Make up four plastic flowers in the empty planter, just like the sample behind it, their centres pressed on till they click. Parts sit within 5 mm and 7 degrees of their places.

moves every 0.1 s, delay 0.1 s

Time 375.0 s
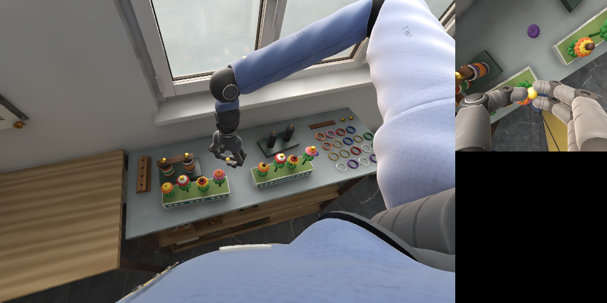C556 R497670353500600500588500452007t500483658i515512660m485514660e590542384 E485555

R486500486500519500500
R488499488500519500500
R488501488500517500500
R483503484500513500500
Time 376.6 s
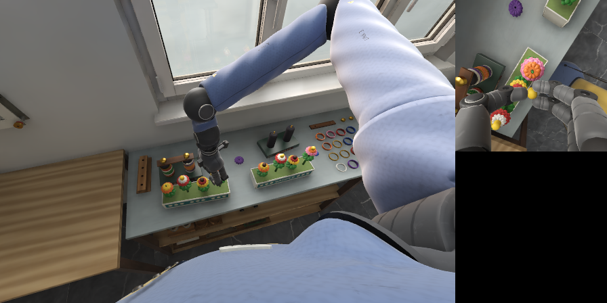C556 R484673341500600500563500423007t500483658i515511660m485513660e571547388 E485555

R512503511e522498497
R515504514
R513503512
R508505506
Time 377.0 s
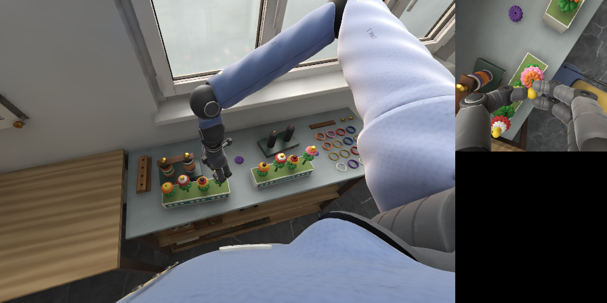C556 R489675345500600500563500423007t500483658i515511660m485513660e579547387 E485555

R501502501
R498502499
R499502498
R500503499
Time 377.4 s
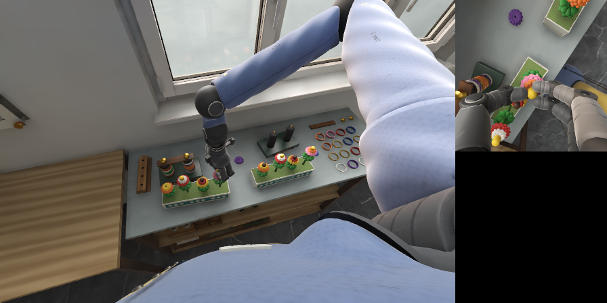C556 R490676347500600500563500423007t500483658i515511660m485513660e579548387 E485555

R500503499
hold
hold
hold
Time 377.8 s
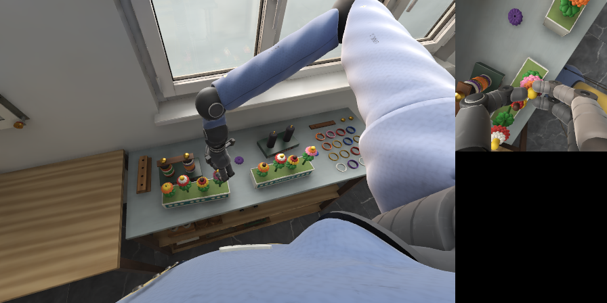C556 R490678347500600500563500423007t500483658i515511660m485513660e579549387 E485555

R499499498
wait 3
Rt500501500m500499500
Rt500501500i500499500m500499500
Rt500498500i500502500m500502500
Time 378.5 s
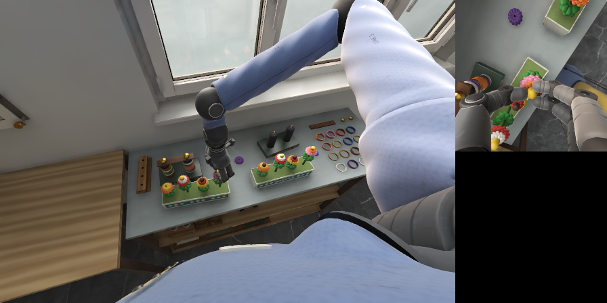C556 R490678346500600500563500423007t500483659i515511660m485513660e579549387 E485555

Rt500497500i500503500m500503500
Rt500496500i500505500m500504500
Rt500495500i500508500m500505500
Rt500498500
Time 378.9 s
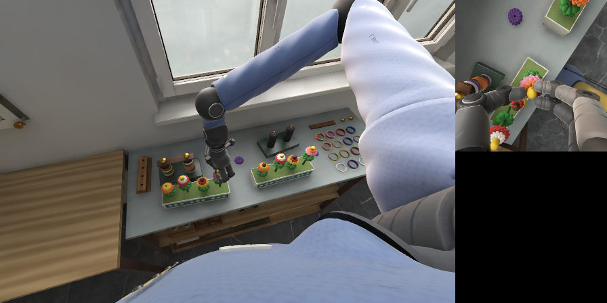C556 R490678346500600500563500423016t500479659i515516660m485517660e579549387 E485555

Rm500503500
hold
hold
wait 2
R499492499
